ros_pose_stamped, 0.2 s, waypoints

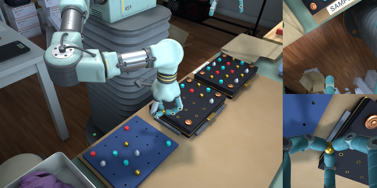R 458 -218 97, -1 0 -100, -1 100 0, 11, tips 0 -14 132, 11 6 132, -12 6 132. L 343 295 304, 0 0 -100, 0 -100 0, 142, tips 0 82 147, 71 -41 147, -71 -41 147. Base. Camera 796 -679 661, -53 55 -64, 72 70 1
right_pose: {position: {x: 0.4578, y: -0.2179, z: 0.0971}, orientation: {x: 0.006, y: -1.000, z: -0.001, w: 0.003}}
right_gripper: {position: 0.0106}
right_thumb: {thumb_x: 0.0000, thumb_y: -0.0136, thumb_z: 0.1316}
right_index: {index_x: 0.0113, index_y: 0.0060, index_z: 0.1318}
right_middle: {middle_x: -0.0119, middle_y: 0.0064, middle_z: 0.1318}
left_pose: {position: {x: 0.3427, y: 0.2952, z: 0.3044}, orientation: {x: 1.000, y: 0.000, z: -0.001, w: 0.000}}
left_gripper: {position: 0.1421}
left_thumb: {thumb_x: 0.0000, thumb_y: 0.0820, thumb_z: 0.1466}
left_index: {index_x: 0.0711, index_y: -0.0411, index_z: 0.1465}
left_middle: {middle_x: -0.0711, middle_y: -0.0410, middle_z: 0.1465}
base: {forward: 0.0000, left: 0.0000, turn_left: 0.000}

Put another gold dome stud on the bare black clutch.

right_pose: {position: {x: 0.4882, y: -0.1543, z: 0.0969}, orientation: {x: 0.006, y: -1.000, z: -0.001, w: 0.001}}
right_gripper: {position: 0.0000}
right_thumb: {thumb_x: 0.0000, thumb_y: -0.0096, thumb_z: 0.1292}
right_index: {index_x: 0.0048, index_y: 0.0025, index_z: 0.1275}
right_middle: {middle_x: -0.0053, middle_y: 0.0028, middle_z: 0.1275}
left_pose: {position: {x: 0.3428, y: 0.2953, z: 0.3043}, orientation: {x: 1.000, y: 0.000, z: -0.002, w: 0.001}}
base: {forward: 0.0000, left: 0.0001, turn_left: 0.000}
